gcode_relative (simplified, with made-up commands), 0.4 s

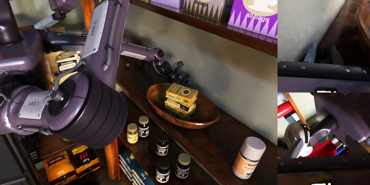R 160 -69 497, -71 53 -46, 6 -60 -80, 110. L 774 -8 20, 56 -73 -39, -82 -56 -13, 36. Camera 222 -690 616, 28 76 -58, 94 -34 0

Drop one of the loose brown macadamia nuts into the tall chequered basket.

T2 G91 G1 X-0.6 Y0.0 Z-0.5 A-0.1 B-0.4 C0.0 S0.0
